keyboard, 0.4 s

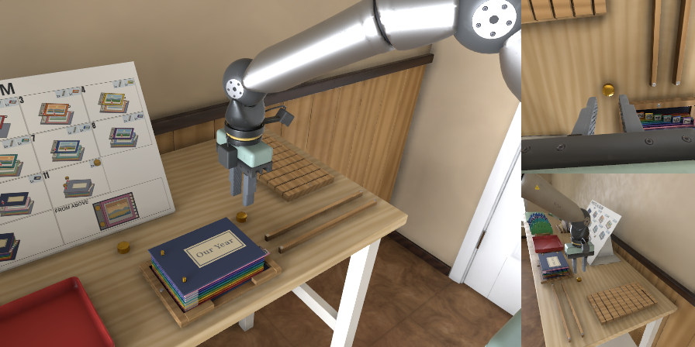R -9 473 671, 0 100 0, 61 0 -79, 30. Camera 536, 3 53 84, 100 -6 0

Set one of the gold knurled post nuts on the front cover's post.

> f42
